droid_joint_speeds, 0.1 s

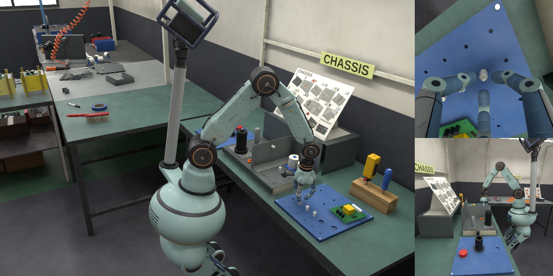R joints 26 25 117 8 31 -63, 366 -189 42, -1 1 -100, 86 50 0, 26, tips 0 -21 146, 18 11 147, -18 11 147. Torso joints 251. Base. Camera -564 -1111 961, 40 80 -45, 90 -45 0

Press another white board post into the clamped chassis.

[0.00, 0.07, 0.00, 0.02, -0.07, -0.02, 0.82, 0.000, 0.000, 0.000, 0.000, 0.000, 0.000, 0.000, 0.000, 0.000, 0.000, 0.000, 0.000, 0.00]
